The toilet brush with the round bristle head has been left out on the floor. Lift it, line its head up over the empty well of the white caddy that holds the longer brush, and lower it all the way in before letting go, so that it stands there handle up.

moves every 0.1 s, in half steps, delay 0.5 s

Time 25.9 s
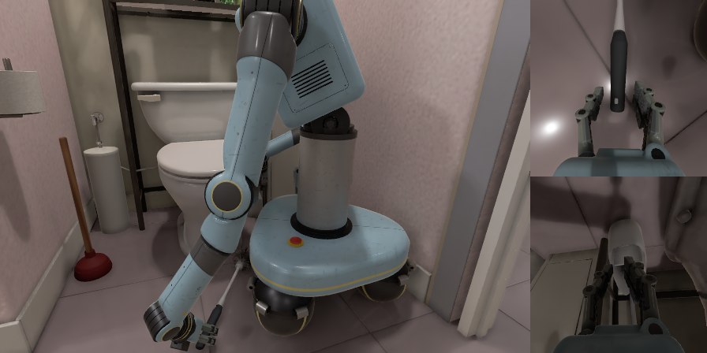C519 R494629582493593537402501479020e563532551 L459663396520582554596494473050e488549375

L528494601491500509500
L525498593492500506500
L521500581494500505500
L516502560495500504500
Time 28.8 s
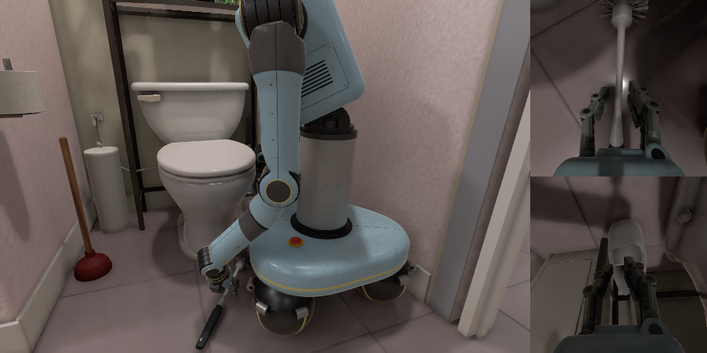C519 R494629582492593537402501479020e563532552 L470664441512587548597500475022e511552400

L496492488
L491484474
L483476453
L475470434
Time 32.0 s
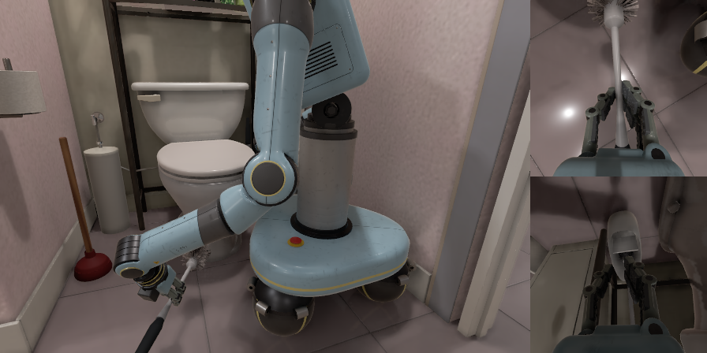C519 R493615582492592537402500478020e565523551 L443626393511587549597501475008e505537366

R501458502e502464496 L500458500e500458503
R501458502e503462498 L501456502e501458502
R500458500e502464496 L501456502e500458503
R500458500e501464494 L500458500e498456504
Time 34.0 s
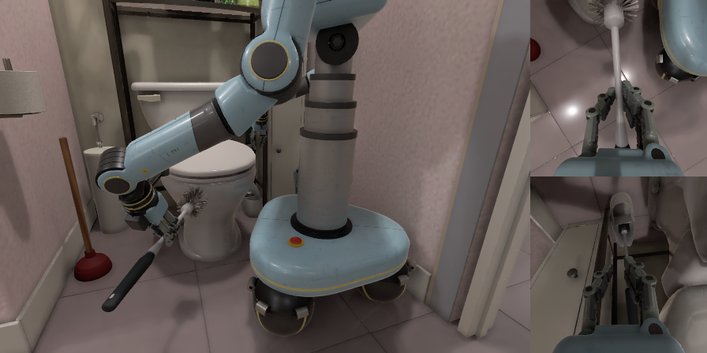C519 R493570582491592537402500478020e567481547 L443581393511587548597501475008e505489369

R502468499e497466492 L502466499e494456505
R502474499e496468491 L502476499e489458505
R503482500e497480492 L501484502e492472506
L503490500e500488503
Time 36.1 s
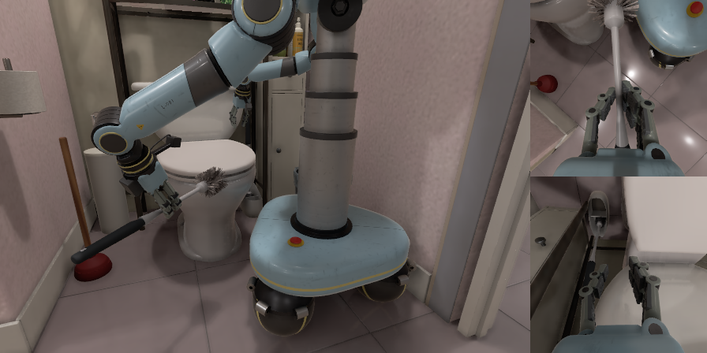C519 R469544573482594528412497453042e554470542 L446566397517587546581515443008e502471374

R465482451489470498500 L506494533511530512500
R465480451489470498500 L506494533511532512500
R462478451490470500500 L505494531512532513500
R462476451491468501500 L505496531512532513500
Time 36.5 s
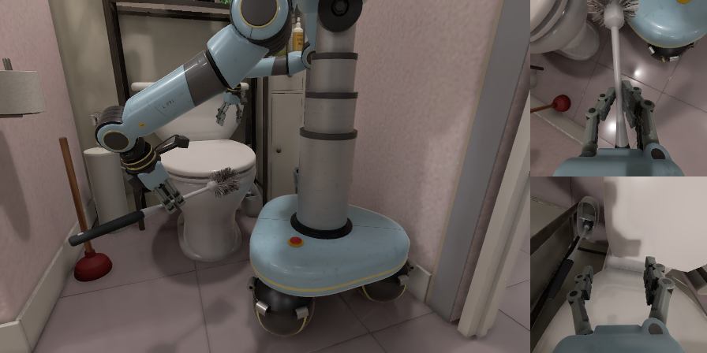C519 R460541564481597518424497435080e547472539 L447566402521586546562524426008e500472377

R460472452492468503500 L505496531512530513500
R460468455492470503500 L505494531512530513500
R460466455494470505500 L503494532512530513500
R460464458493470507500 L501494532512530513500
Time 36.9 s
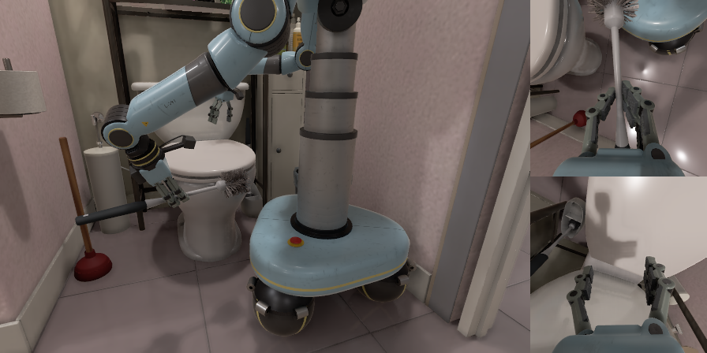C519 R452538553481598506440494420080e541473535 L448565409524585547540535415008e500472381

R461462456493470507500 L497492530513530515500
R460458458493470507500 L493492532514528517500
R461456459496470508500 L489492533513528518500
R462456461494470509500 L484490529511528519500
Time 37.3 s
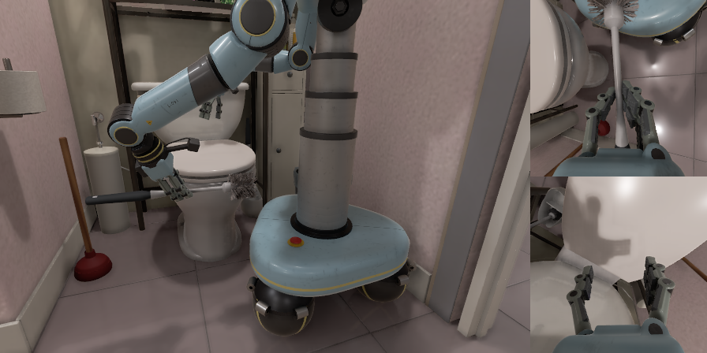C519 R444532543479598496460488409080e534473532 L449564416526584548515545412008e500472384

R464456464495470511500 L477486529511526522500
R467456465497470510500 L473486532511524522500
R467454465497470510500 L468484531512524523500
R470454465495470511500 L463482527510522525500
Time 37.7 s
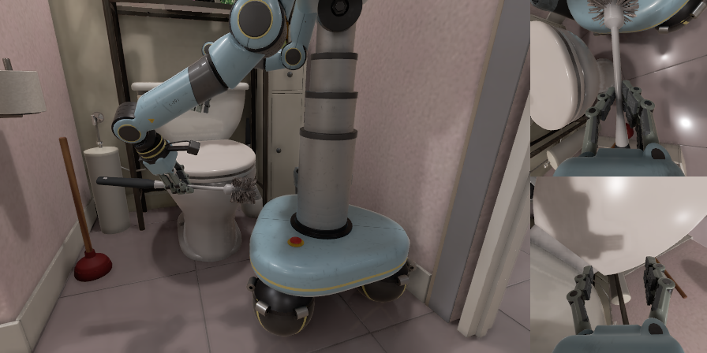C519 R435524534476596487482482403080e527473528 L448563423527582550490554416008e499472388

R470454465497470512500 L455480527510520527500
R473452465498470511500 L454478528510520527500
R474452467498470511500 L450476526510518527500
R475452466498470514500 L444474525509518530500
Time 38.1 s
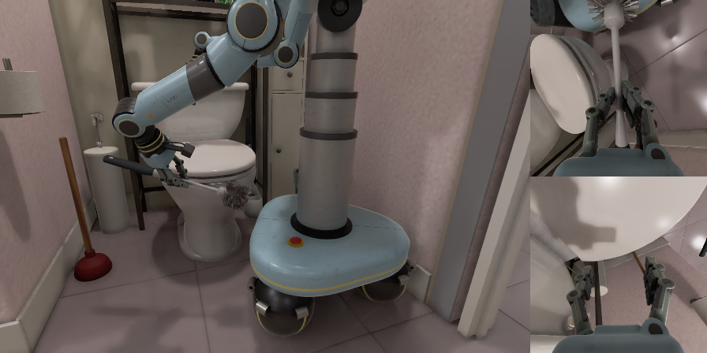C519 R428515526473594478506479402080e521472526 L444561429524583551465556425008e497472391

R477452468498470514500 L443472527509516530500
R479452468499472513500 L443470527508516531500
R479452468499472513500 L443470527508514531500
R481454467499470513500 L443468531508514531500
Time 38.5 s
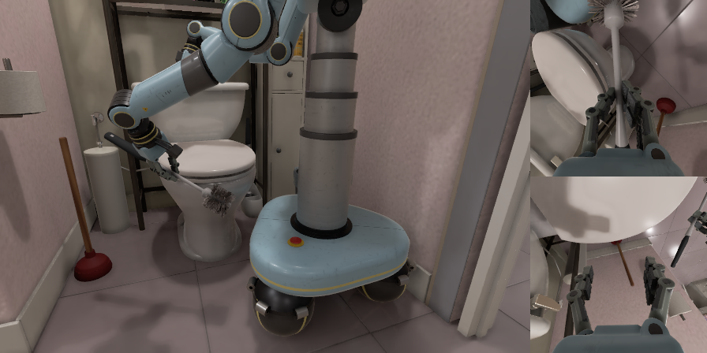C519 R421505518472591470529479407080e514470523 L435557435516583554443552437008e494471394

R481452467498470514500 L444466535508514531500
R485454469498472514500 L448464537508514531500
R487456472499476513500 L450462541508514531500
R491462474501478512500 L451460545508514531500
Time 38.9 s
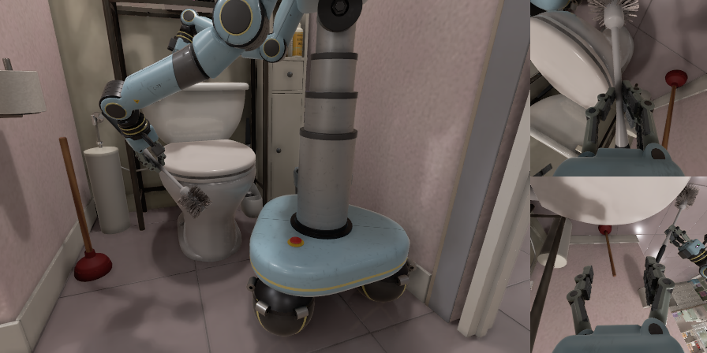C519 R416495511470588463551482416080e508468521 L423551441504581558424541449008e490469396

R492472481500484510500 L456460552508514531500
R496482488499490506500 L460460554506516533500
R498490494500494503500 L467460561506516533500
L471458565508516531500
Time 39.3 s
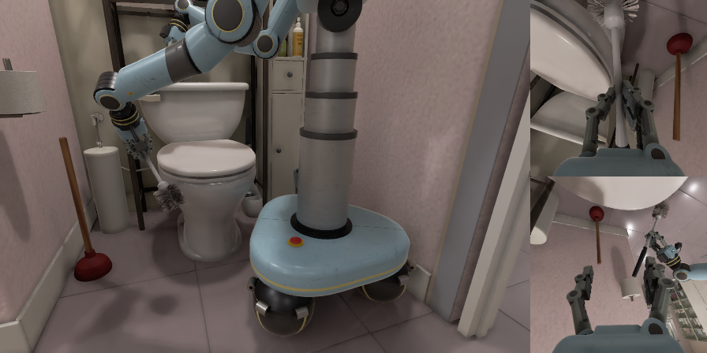C519 R412485505470585456569487429080e503465519 L411545448492577563412524459008e487467399

L478462565508514529500
L482464560508512524500
L488472545504510516500
L494482529503506510500
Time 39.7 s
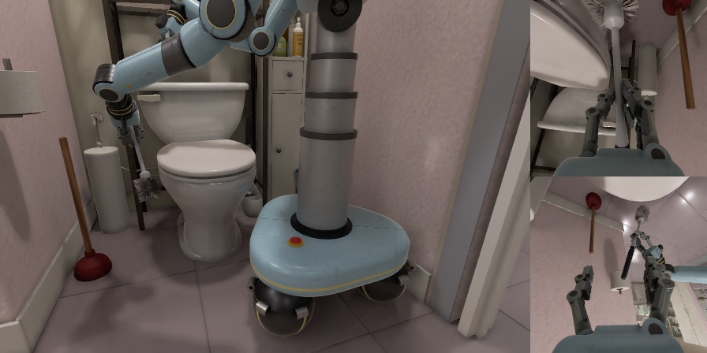C519 R411479500470583452578492438080e500464517 L401536458482571568404504471008e483464403

L498490514502502506500
R502498499 L499494506
L501496502501502502500
hold
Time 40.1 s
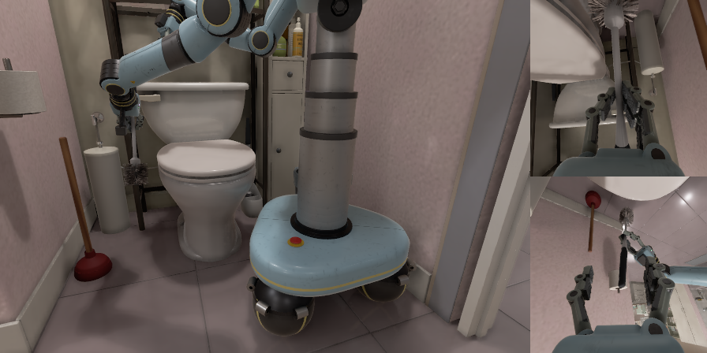C519 R410479500470583452579493439080e499463517 L396528472475562574403484481008e481461409

hold
hold
R496504491 L500500500
R488510479
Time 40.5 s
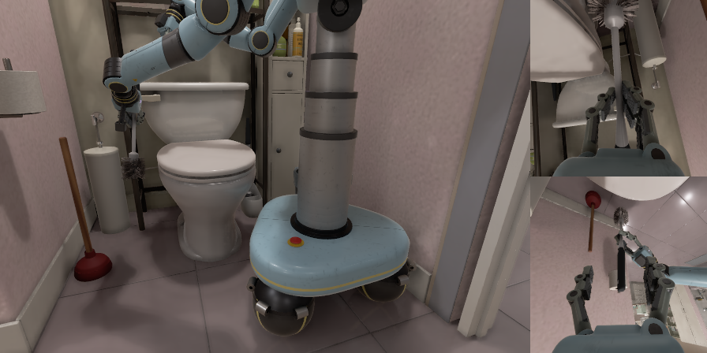C519 R410479500470583452579493439080e499464517 L395526476474560576404479483008e480460411

R478516466499500498500
R471520457496498498500
R466524446
R465526444499500498486
R470520452499500498500
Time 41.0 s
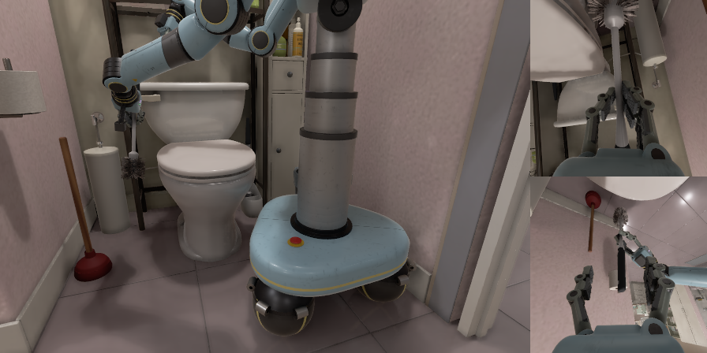C519 R410479500470583452579493439080e499463516 L395526476474559576404479484008e480460411

R476514463499500498471
R481508474
R488506479
R493502487
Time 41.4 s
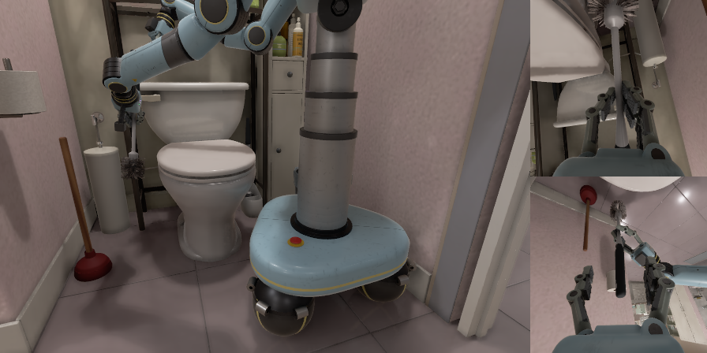C519 R404484491472582450579491440080e495461509 L395526476474559576404479484008e480460411

R498500497
hold
R501500502501500502460
R500500500500500500460
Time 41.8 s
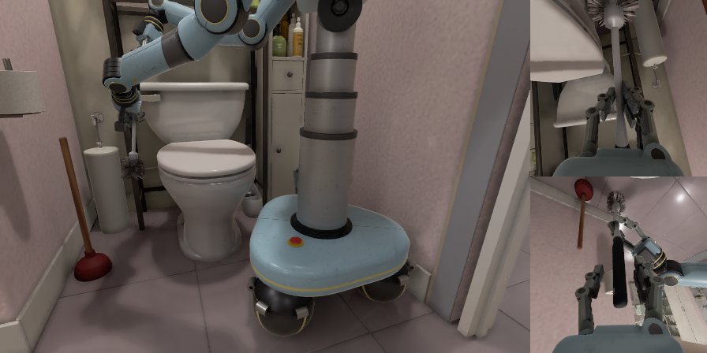C519 R398487482473582450579489440050e491457503 L395526476474559576404479484008e480460411

R502498499500500500460
R500498500500500500462
hold
hold
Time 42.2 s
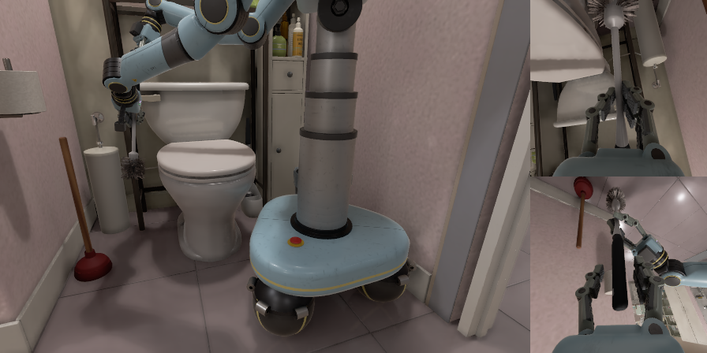C519 R398488481473582450579489440050e490457503 L395526476474559576404479484008e480460411

hold
hold
L500498500498500501540
L500498500498500501540
